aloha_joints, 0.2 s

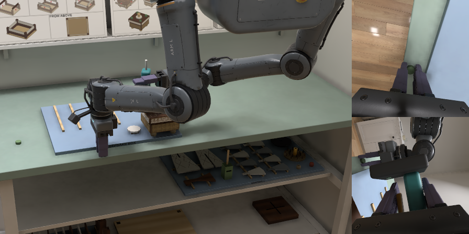R joints 11 0 -44 68 -52 13 81, 309 233 957, -7 100 -3, -6 2 100, 50. L joints -22 -7 31 105 -34 -80 -88, 247 365 794, 1 0 -100, 100 0 1, 17. Torso joints 645. Base. Camera -1166 676 1630, 83 -33 -44, -35 -94 4
[-0.389, -0.130, 0.541, 1.835, -0.589, -1.400, -1.533, 0.18, 0.200, 0.002, -0.773, 1.189, -0.909, 0.232, 1.417, 0.53, 0.645, 0.000, 0.000, 0.000]

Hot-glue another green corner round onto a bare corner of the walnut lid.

[-0.389, -0.130, 0.541, 1.835, -0.589, -1.400, -1.533, 0.16, 0.200, 0.002, -0.773, 1.188, -0.909, 0.232, 1.417, 0.66, 0.645, 0.000, 0.000, 0.000]
